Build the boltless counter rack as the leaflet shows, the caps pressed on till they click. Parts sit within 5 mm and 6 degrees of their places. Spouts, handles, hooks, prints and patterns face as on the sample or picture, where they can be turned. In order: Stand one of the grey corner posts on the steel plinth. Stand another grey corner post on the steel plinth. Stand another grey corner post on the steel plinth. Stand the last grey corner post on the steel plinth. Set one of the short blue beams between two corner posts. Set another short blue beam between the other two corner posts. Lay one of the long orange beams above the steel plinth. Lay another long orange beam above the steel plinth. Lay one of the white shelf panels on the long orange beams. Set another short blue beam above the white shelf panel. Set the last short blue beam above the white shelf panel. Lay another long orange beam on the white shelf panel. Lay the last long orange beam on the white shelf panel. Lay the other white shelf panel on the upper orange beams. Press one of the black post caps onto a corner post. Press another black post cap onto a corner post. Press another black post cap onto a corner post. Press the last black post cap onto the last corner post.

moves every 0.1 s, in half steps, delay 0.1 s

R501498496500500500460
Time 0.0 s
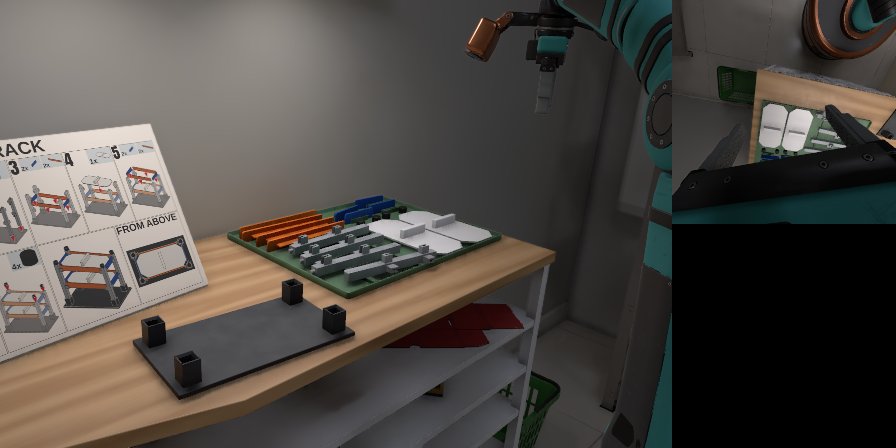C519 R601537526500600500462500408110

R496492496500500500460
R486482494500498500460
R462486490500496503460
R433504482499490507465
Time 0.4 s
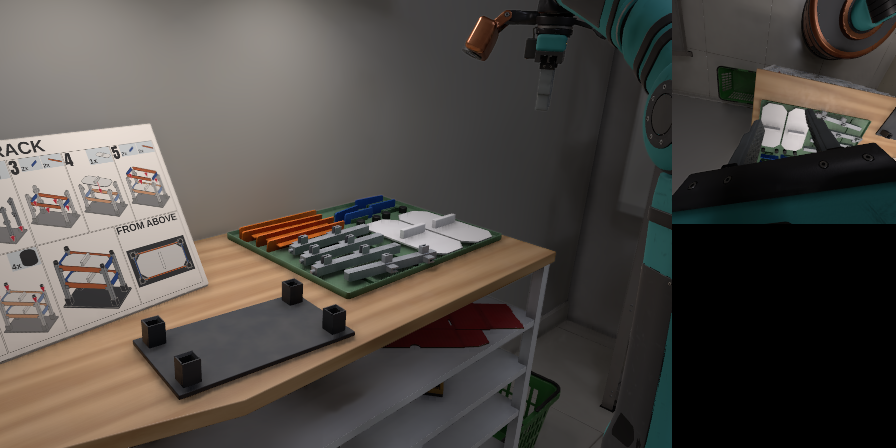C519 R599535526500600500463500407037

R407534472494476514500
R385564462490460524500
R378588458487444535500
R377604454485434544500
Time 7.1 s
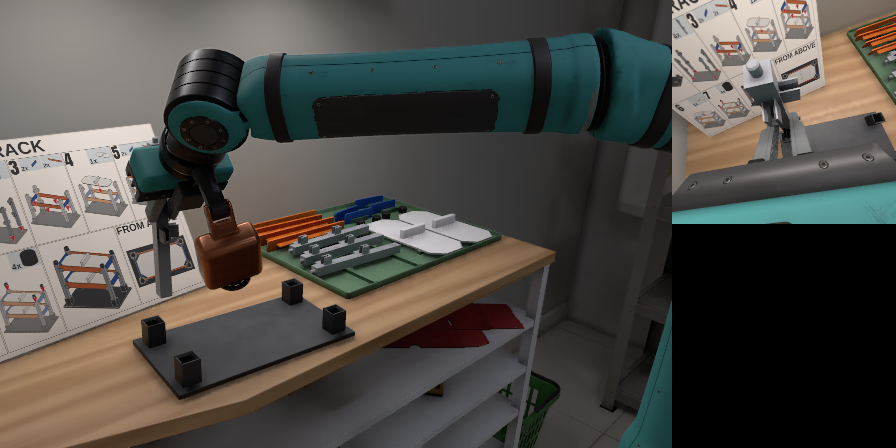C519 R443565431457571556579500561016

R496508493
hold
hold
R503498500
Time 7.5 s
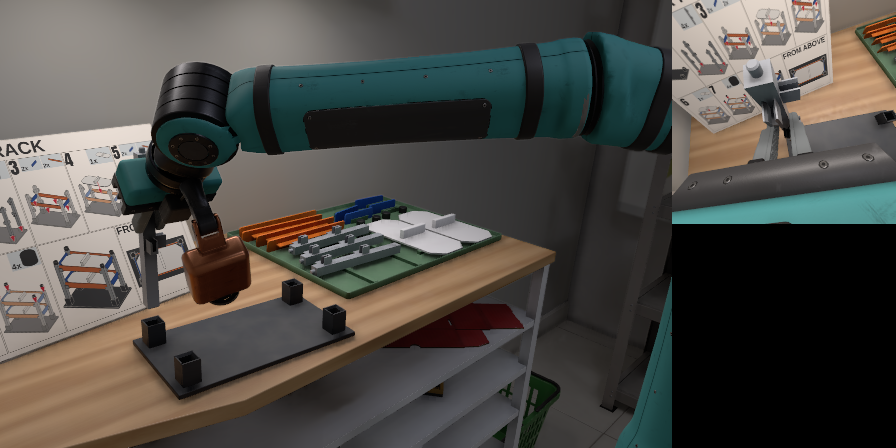C519 R442567429456571556579500561016

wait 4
R504496501
hold
hold
hold
R501508501
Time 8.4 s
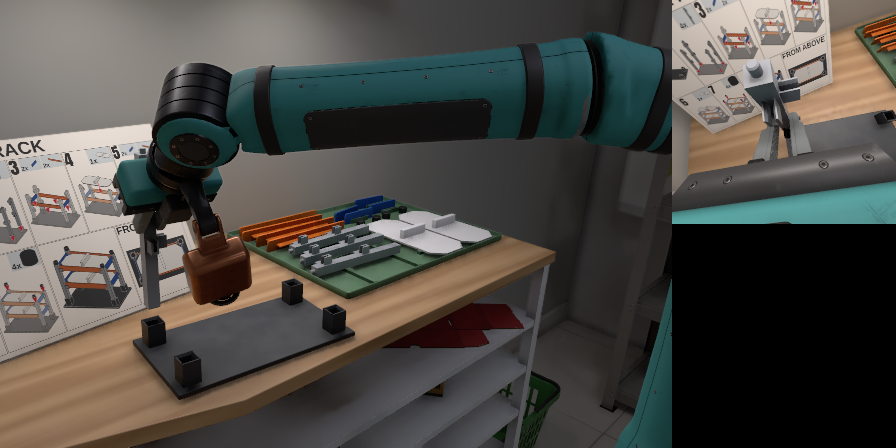C519 R442567429457571556579500561016

R501518501
R501524501
R501522501
R503520500
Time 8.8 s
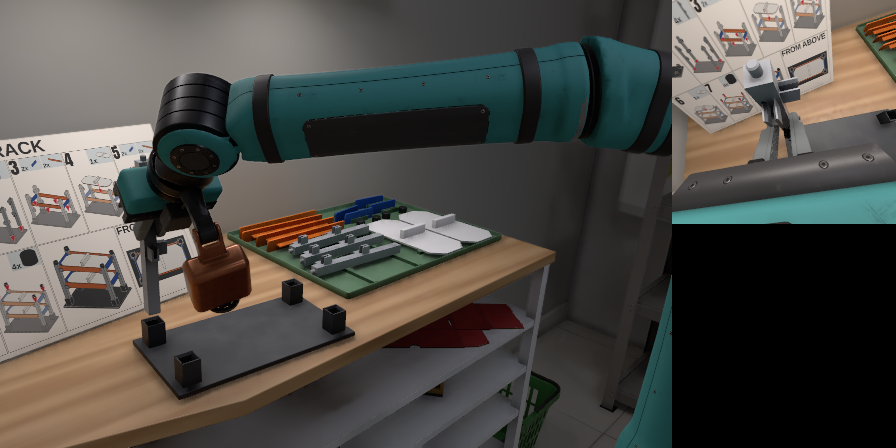C519 R442571429457570556579500561016

R503522500
R503530500
R501538499
R501538499
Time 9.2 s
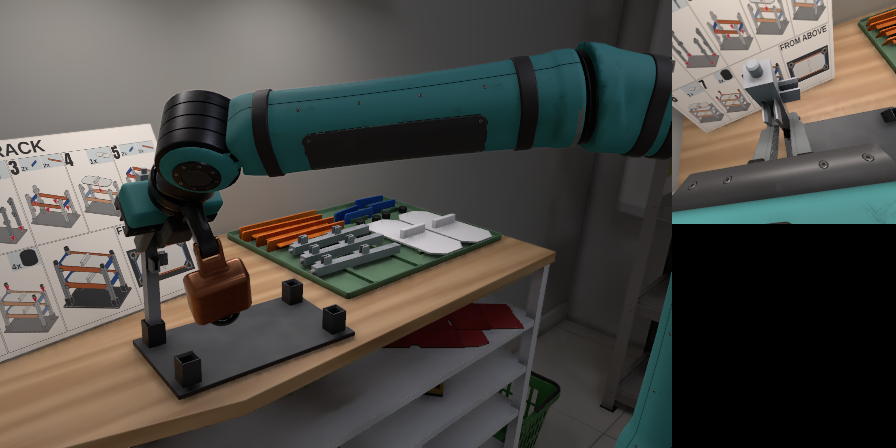C519 R442575429456571556579500561016

R503534500
R503522500
R503514500
hold
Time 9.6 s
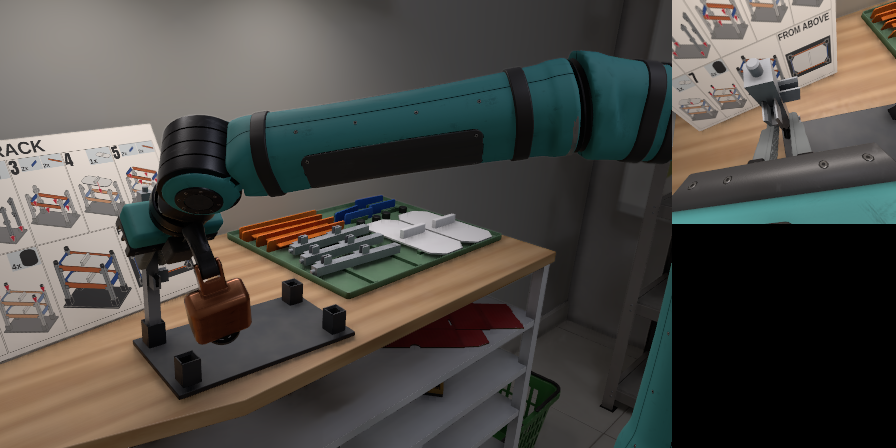C519 R442581429456571556579500561016

hold
hold
hold
R503496500500500500511
hold
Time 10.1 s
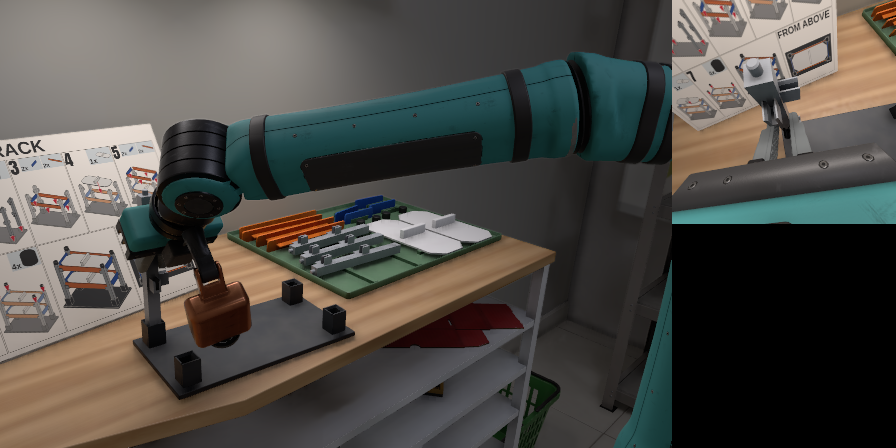C519 R442581429457571556579500561022

hold
hold
R504492496
R513482487
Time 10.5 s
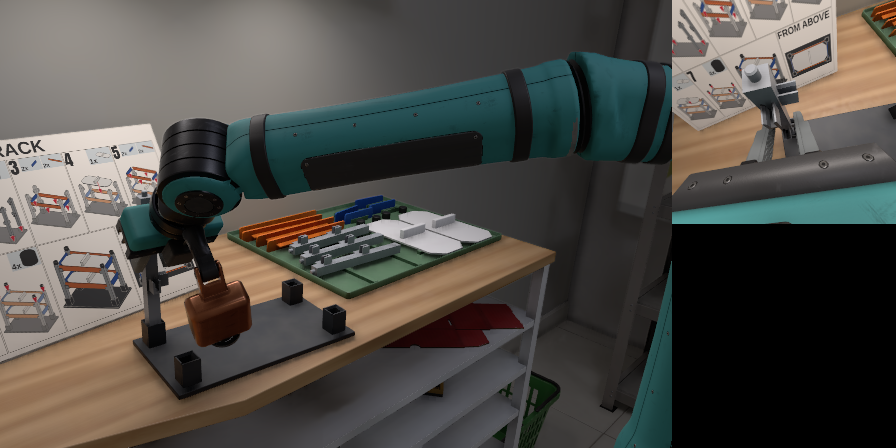C519 R442581429457571556579500561027

R534474477497504503500
R563470470496512507500
R596474474489530514504
R622482488480552526500
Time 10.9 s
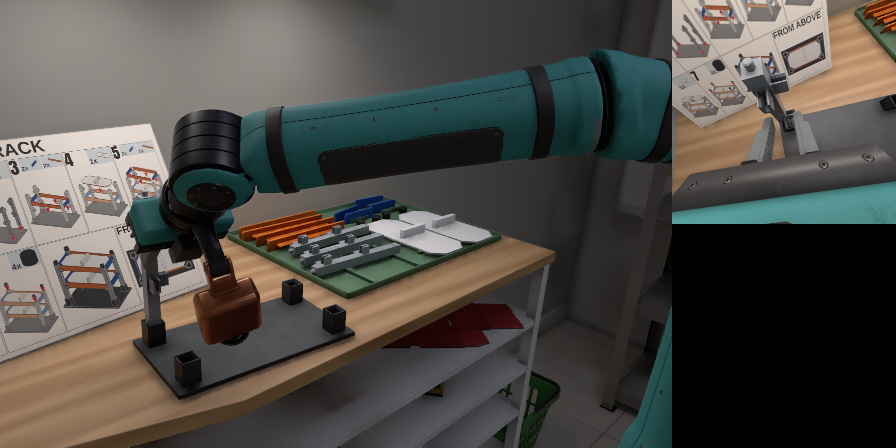C519 R449577425458570557582504557030

R632492509472576534500
R625500528468592544500
R611506542468602550500
R595510552471606552500
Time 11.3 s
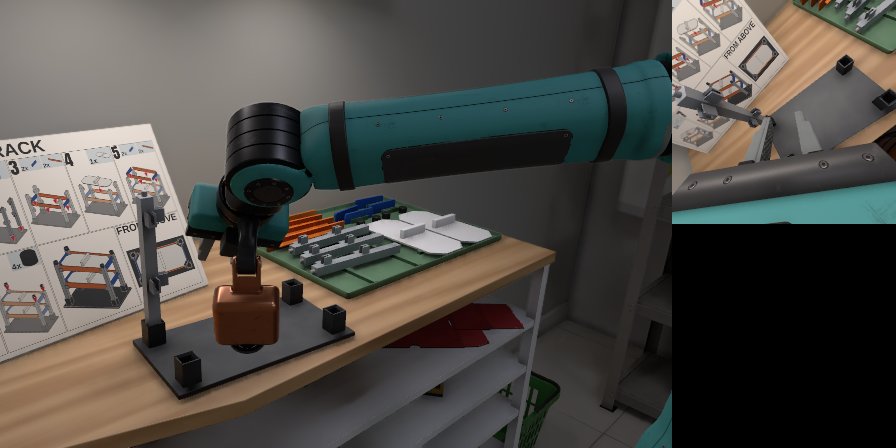C519 R469576428469572562595530512031

R585512556475608554500
R577512559479610555500
R572512563483610557500
R567514566486610557500
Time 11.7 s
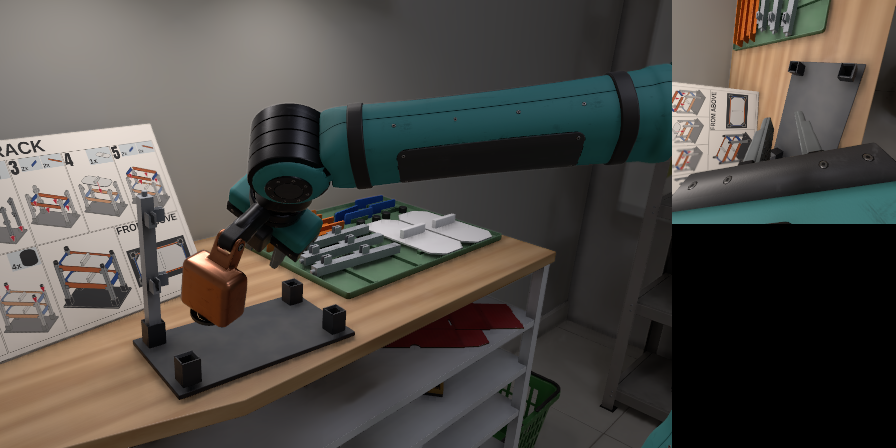C519 R482579438486574566571554454031

R565514570490610558500
R561516572496610558500
R557516573502610558500
R554516573505610558500
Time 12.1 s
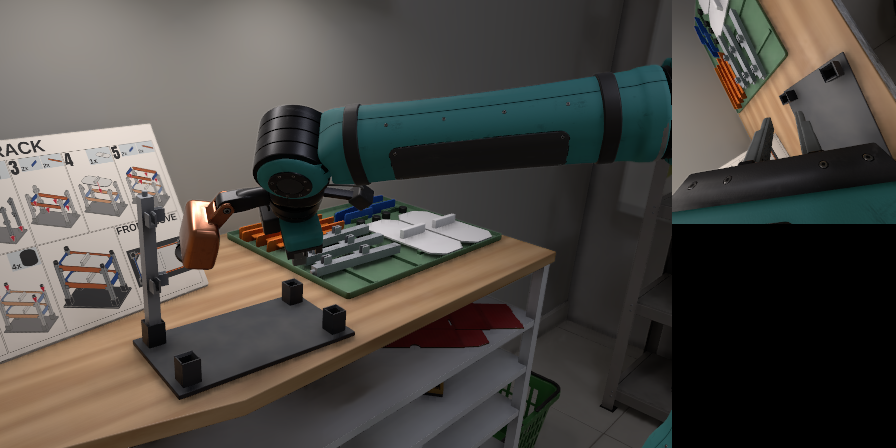C519 R492582449503575566512565425031

R551516576509610557500
R550516578513610555500
R546516579519610555500
R544514578523612554500
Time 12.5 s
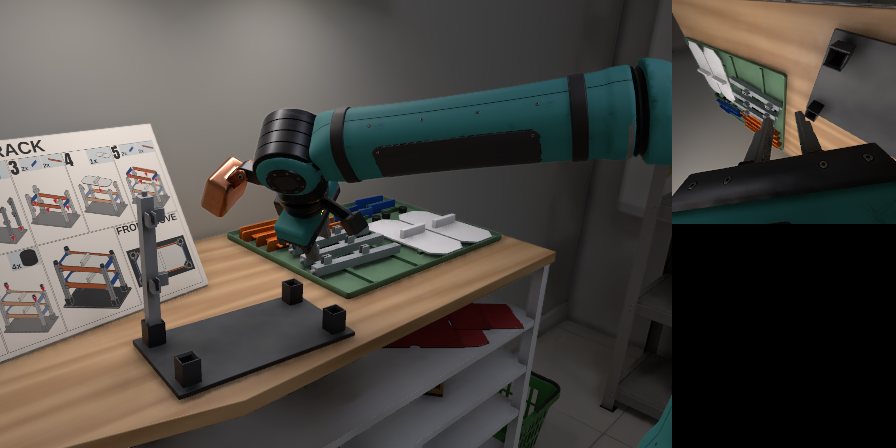C519 R500585462519575563448562441031

R543516579527610552500
R540516579531610551500
R539518580536608549500
R536518580538608546500
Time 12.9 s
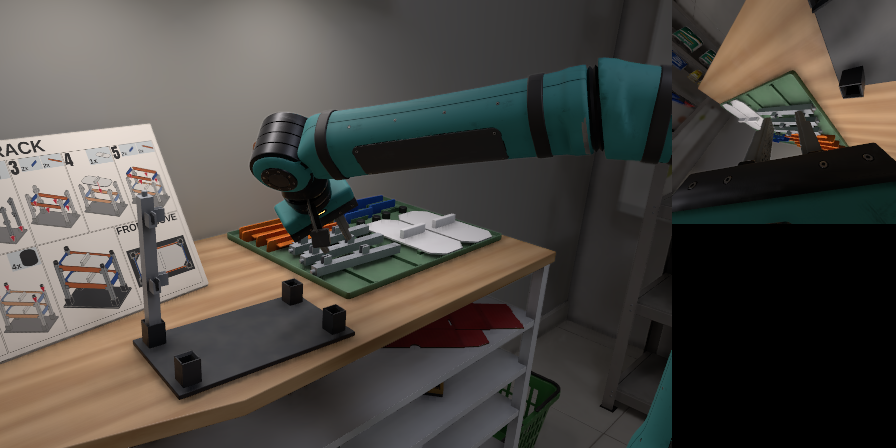C519 R506587474535574557411545495031

R534518587543608545500
R534522596545606542500
R535528607545598537500
R530536614538582529500
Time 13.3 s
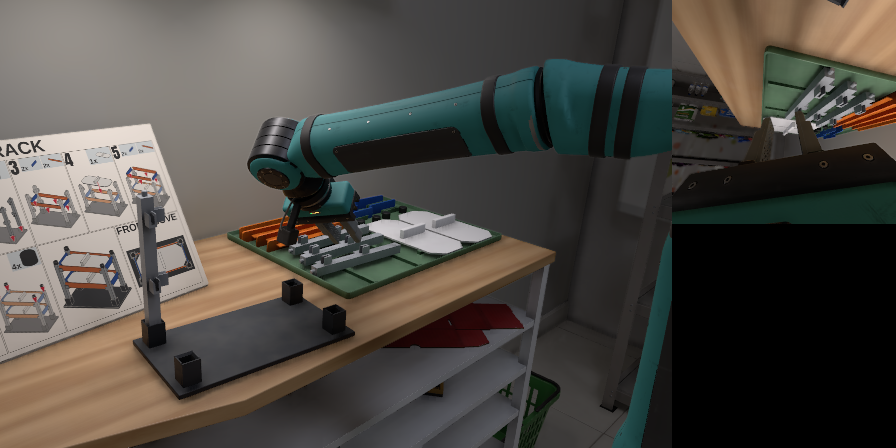C519 R511591489549572550419517556031

R525542606530562521500
R515542585518538513500
R507536555511520506500
R503524528
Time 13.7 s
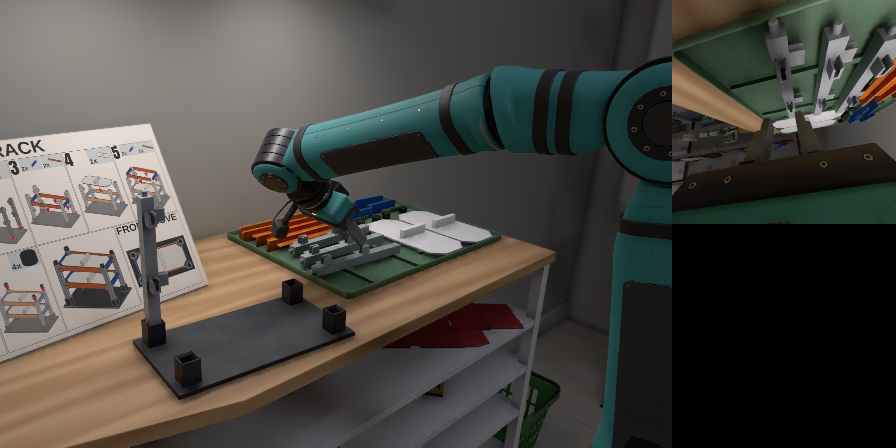C519 R514598504555571544437501577031

R501512510
hold
hold
hold
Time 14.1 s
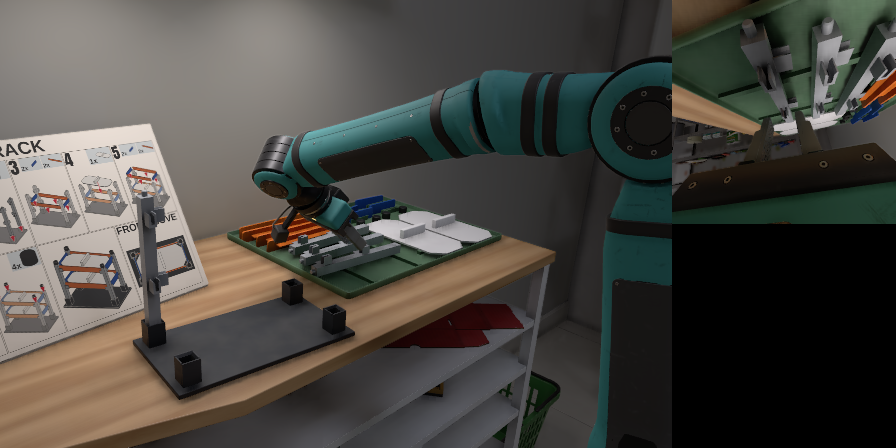C519 R515600506556570544437500578031

hold
hold
R500498497
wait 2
R500514497
R500528497
R500542497
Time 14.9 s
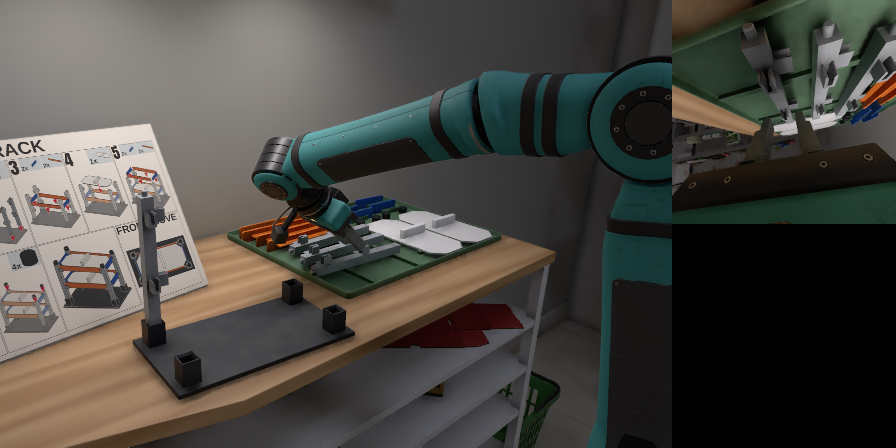C519 R514602506555570544437500578031

R501542499
R501532499
R501518499
hold
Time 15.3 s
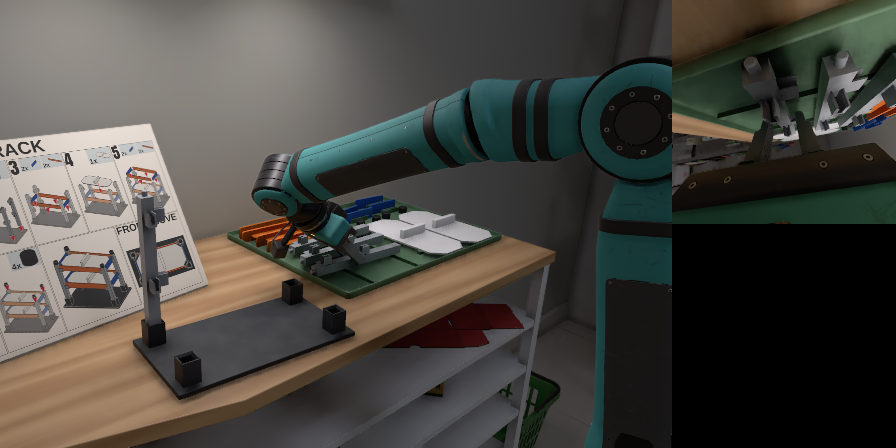C519 R514608506556570544437500578031

R503500497499500501469
hold
hold
R500498497
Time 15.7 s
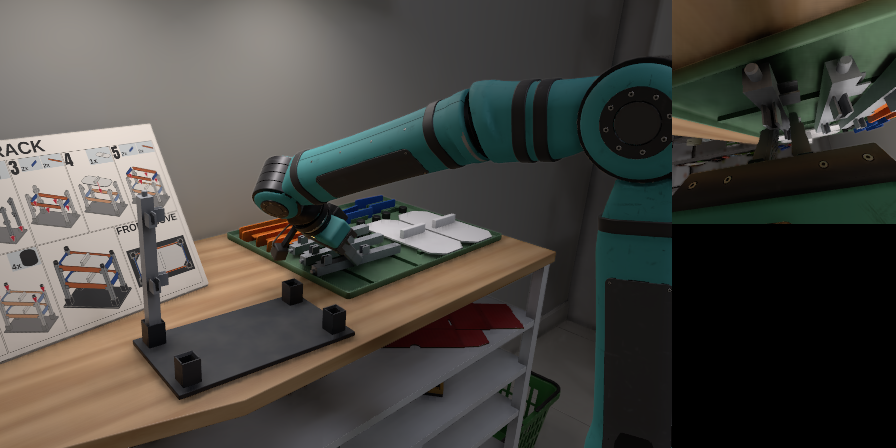C519 R514608506555571544437500578016

R500496497
R500482497
R501462496
R497434486500500503500
R490414468497500506500
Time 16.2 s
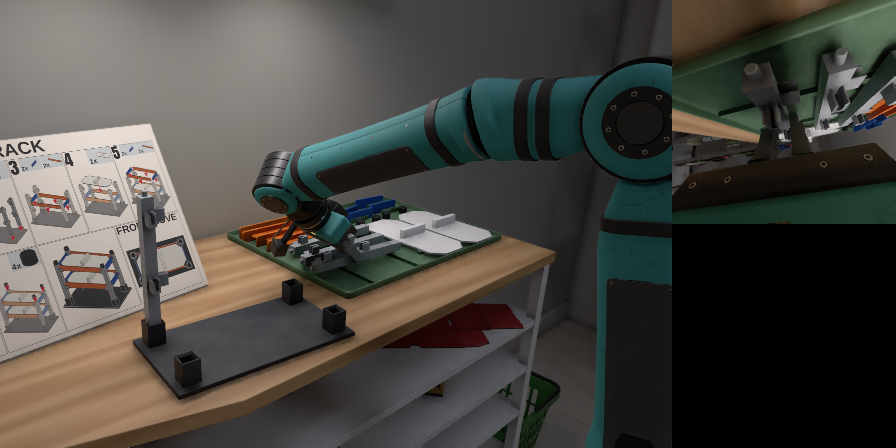C519 R514604505555571544437500578016

R473402434490500516500
R456402400482500527500
R440412376471500541500
R429426365461500551500
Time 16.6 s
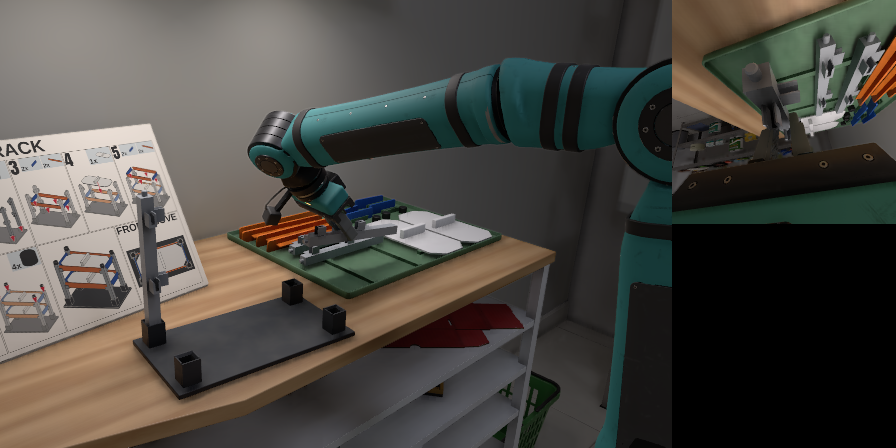C519 R508589492546581538437499578016

R421436360454498561500
R416442358451498564500
R413446355451498567500
R411448353451500567500
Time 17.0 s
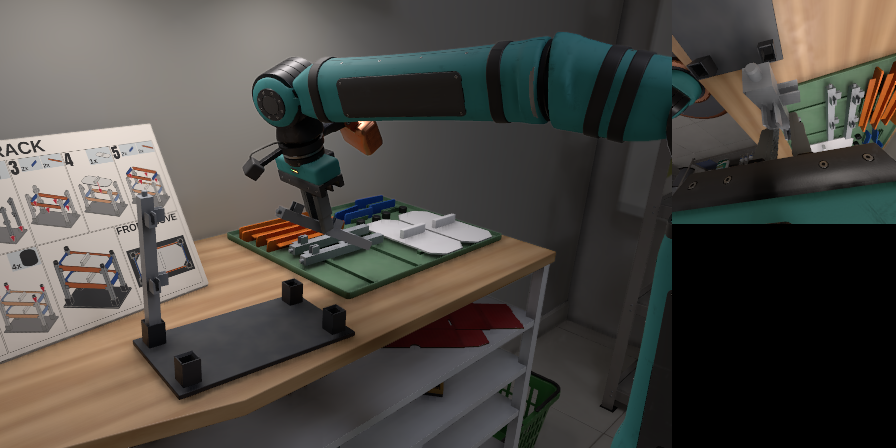C519 R495580470515598515437498578016

R410452352448500567500
R410452352448500567500
R409452353447500565500
R410452352447500565500
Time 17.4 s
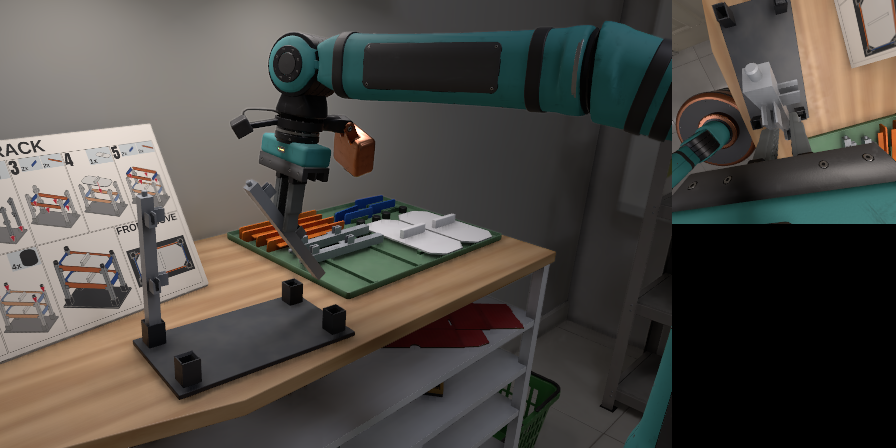C519 R481573447479597487438497578016

R409452351448500561500
R410454349452500557500
R416464355461502545500
R424474366469502534500
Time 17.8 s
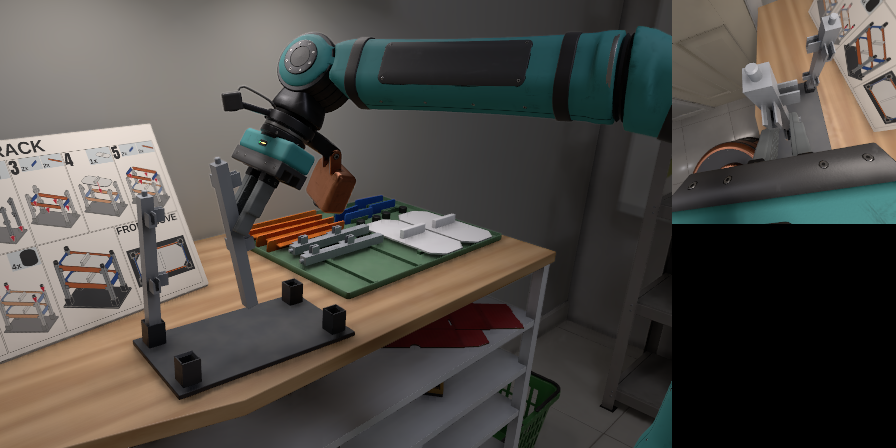C519 R466566423452580464438499579016

R444492391479502521500
R461506422
R479514453494500506500
R490512476
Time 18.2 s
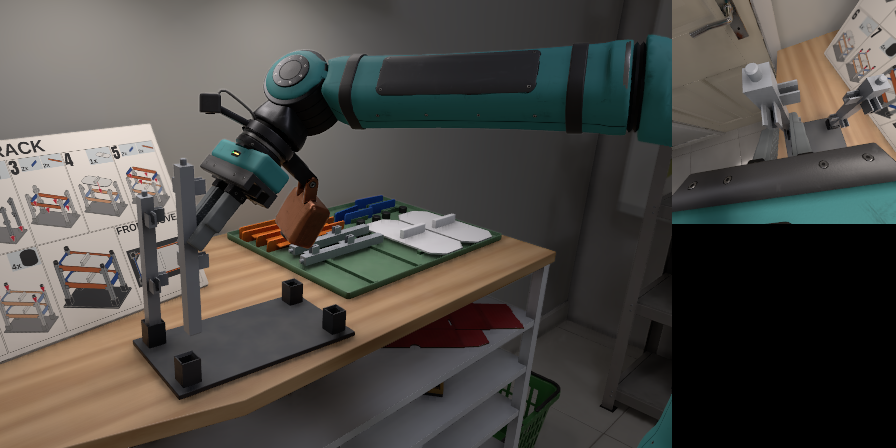C519 R459566408444571457439500579016

hold
hold
hold
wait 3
R501498501
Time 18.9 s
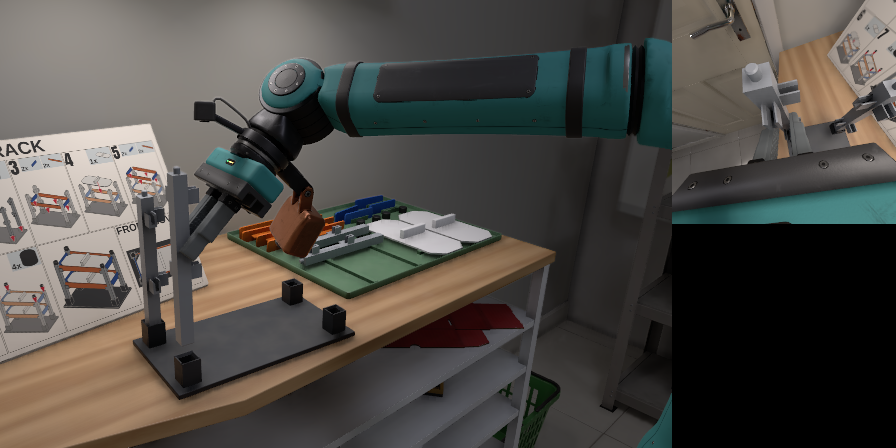C519 R458567407444571457439500579016

hold
hold
R504508501
R504518501
R503524503
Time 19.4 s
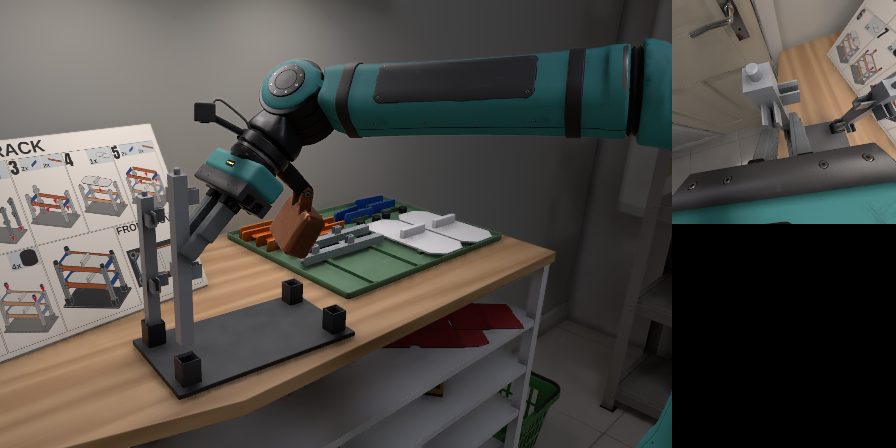C519 R458569407444571457439500579016

R503524503
R501522501
R503522500
R503530500
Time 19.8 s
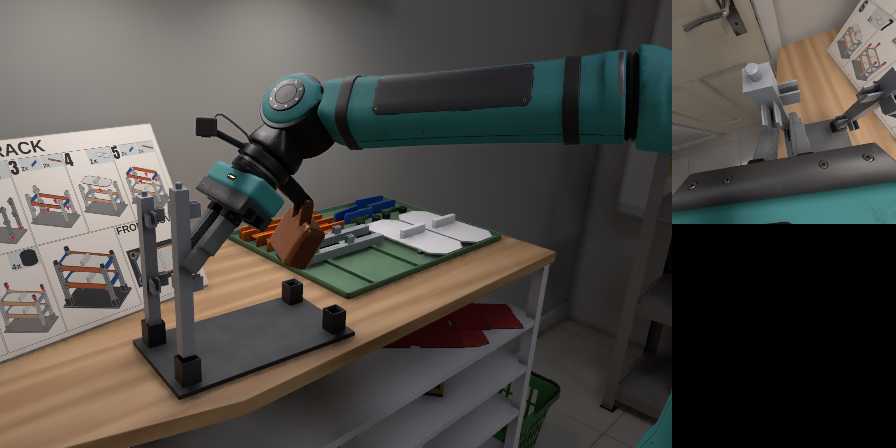C519 R458573408444571457439500579016

R503536500
R503540500
R501534499
R501524499
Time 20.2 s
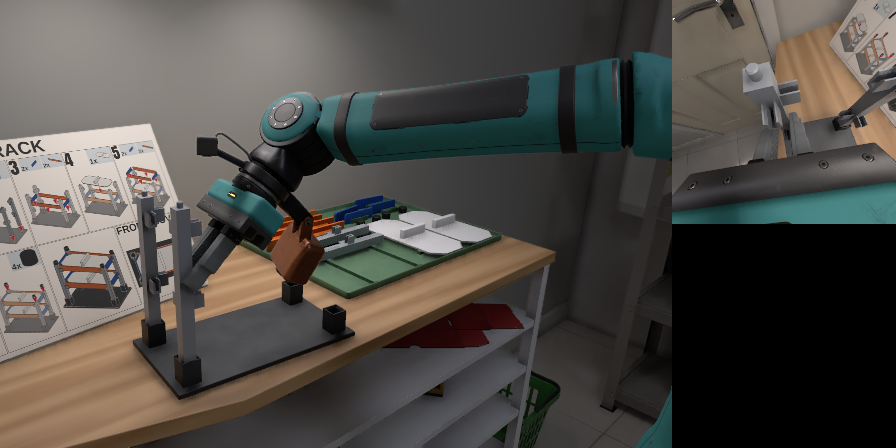C519 R458579408444571457439500579016

hold
R503504500
hold
hold
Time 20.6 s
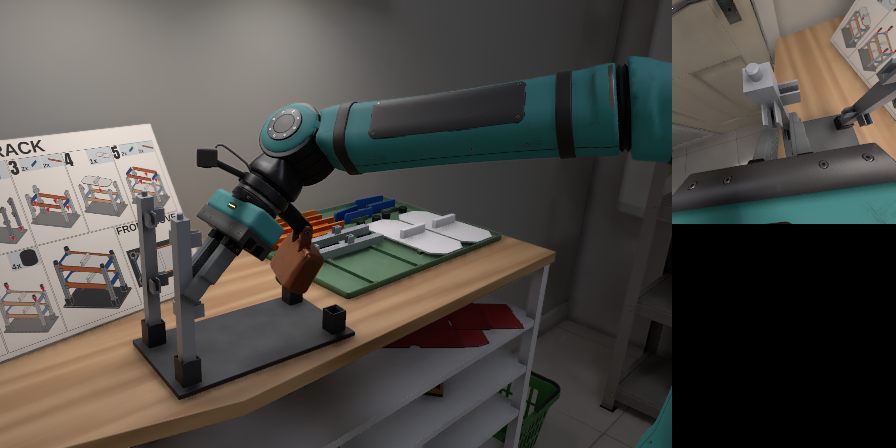C519 R458581408444571457439500579016

hold
R500498500500500500511
hold
hold
hold
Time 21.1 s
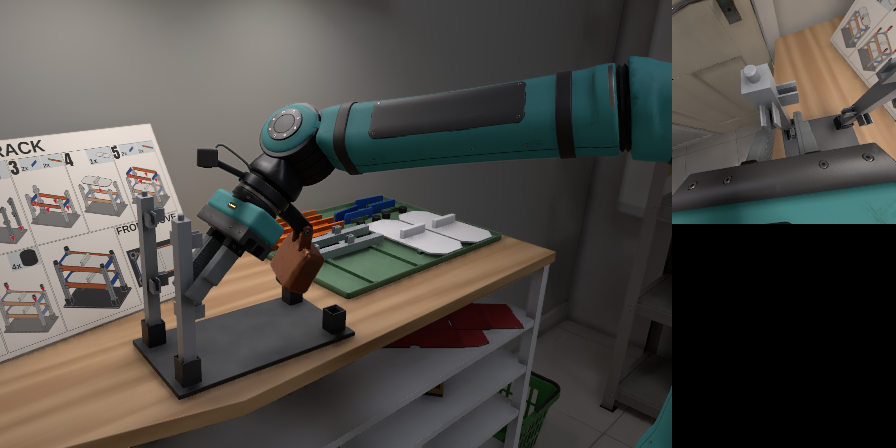C519 R458581408444571457439500579027

R506496500
R516490510
R528484522
R546482553504500496500
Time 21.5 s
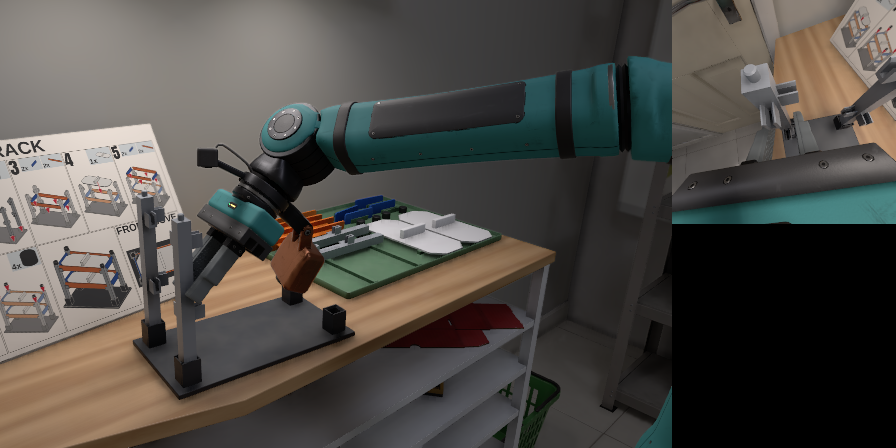C519 R459581408444571457439500579027

R560486585508498491500
R570500620521496479500
R577512644532496467500
R579522657544494453500
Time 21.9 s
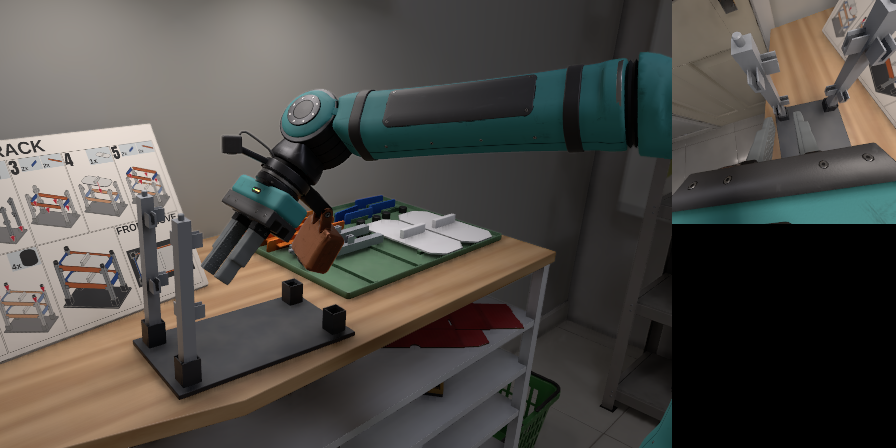C519 R468579422449577461438499578027

R580526661552494442500
R577526661556494435500
R577524661559496432500
R576520659559498432500
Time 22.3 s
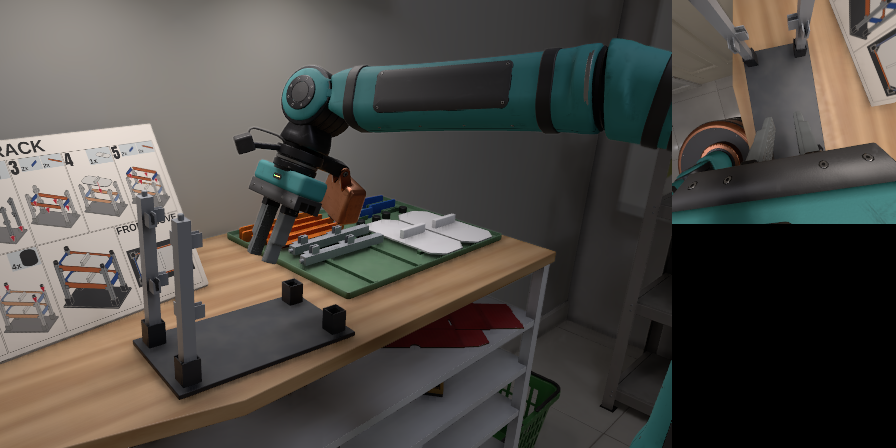C519 R480584448477596483435497576027

R576518659560498430500
R576514659560500430500
R574512658560500430500
R573510657560500430500
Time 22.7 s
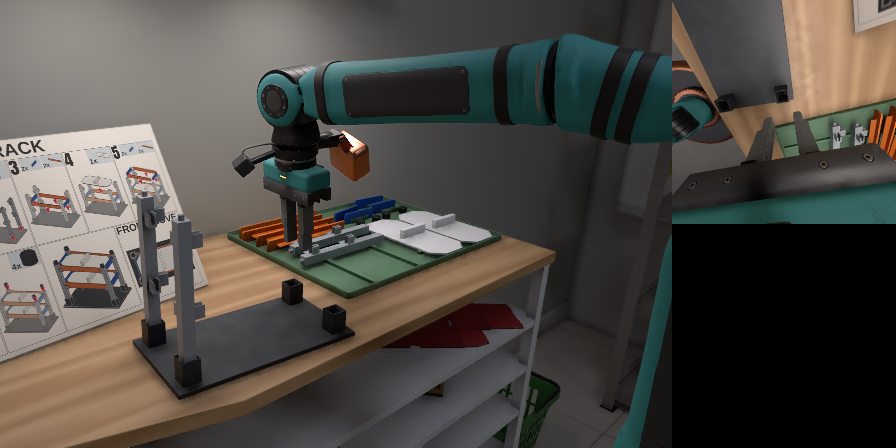C519 R492587473514598514433498574027

R573506657560500430500
R572506658559500432500
R570506659555500436500
R567510654548500446500
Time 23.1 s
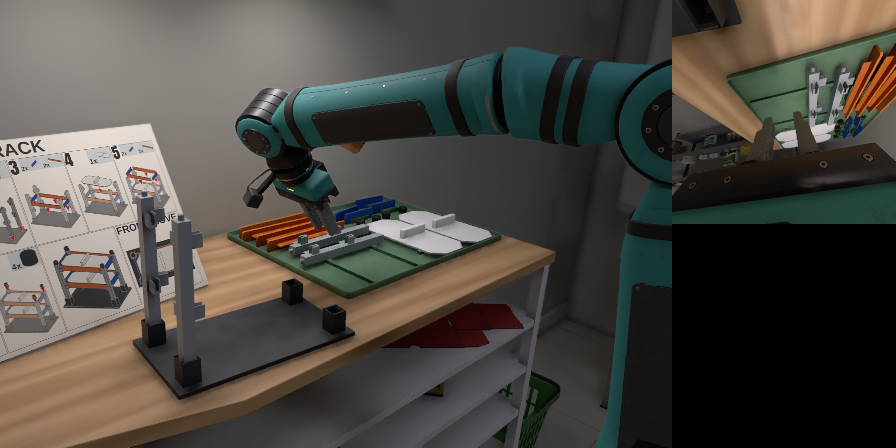C519 R504589498547577543433500574027

R563516644538500459500
R549524616524500473500
R536528583515498484500
R520524548
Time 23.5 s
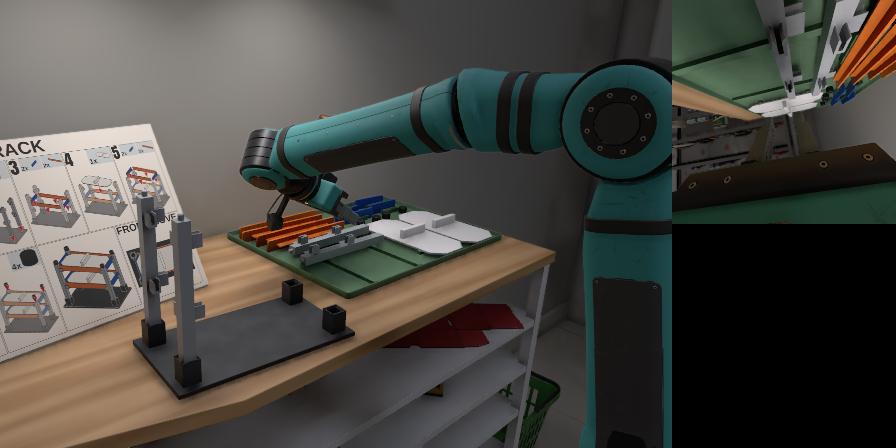C519 R513592520562556555433501575027

R510516521
hold
hold
R501500499500500500500
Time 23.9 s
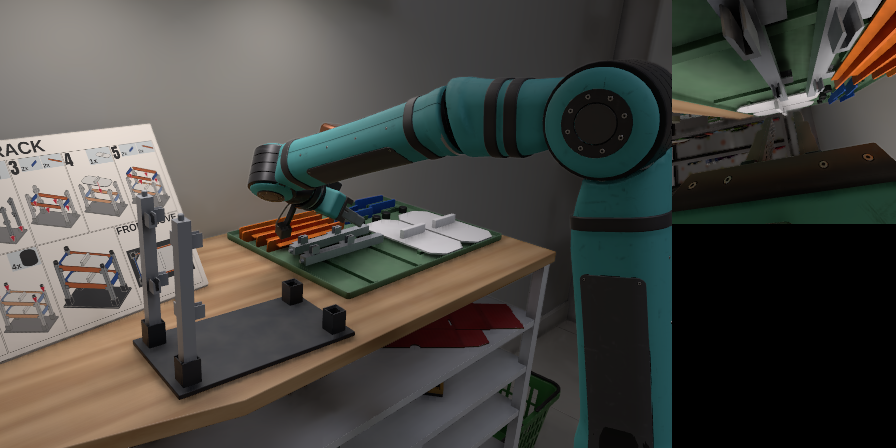C519 R515595525563553557433500574027

hold
hold
R500496497
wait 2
R499494496
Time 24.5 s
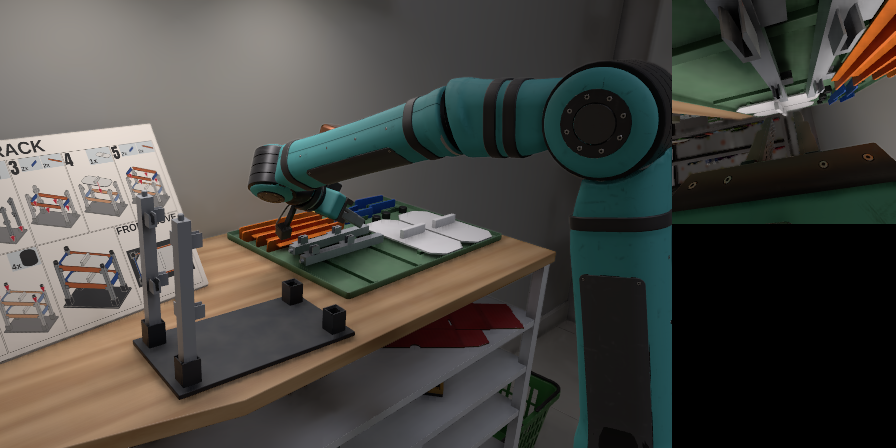C519 R515595525563553557433500574027

hold
hold
hold
hold
R503514497
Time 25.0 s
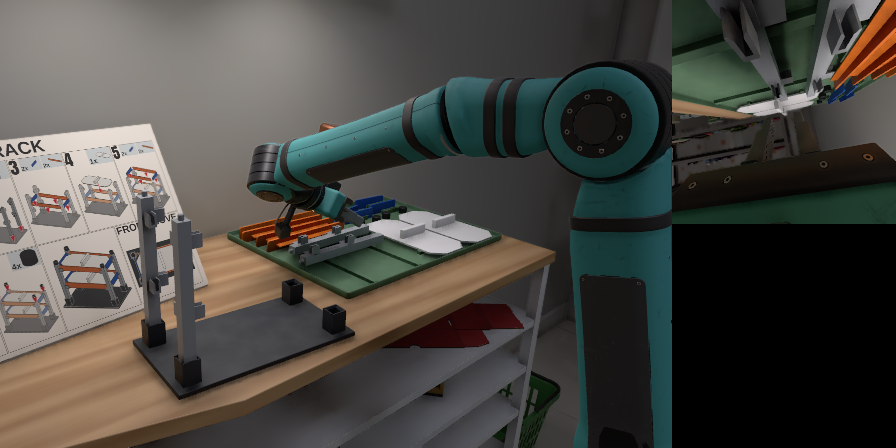C519 R514595525563553557433500574027

R501528496
R500542497
R500542497
R501532499
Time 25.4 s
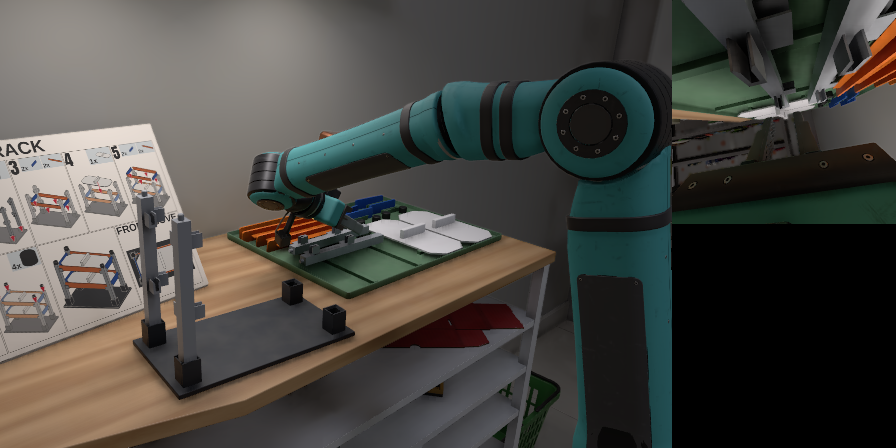C519 R514600525563553557433500574027

hold
R501506499
R500500497500500500473
hold
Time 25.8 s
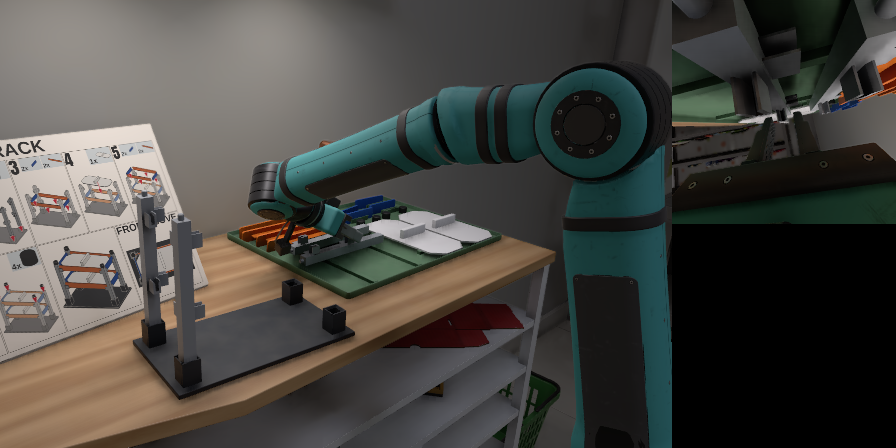C519 R514603525563553557433500574015

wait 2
R501496499
R501482499
R501462496
R497434483494500500500
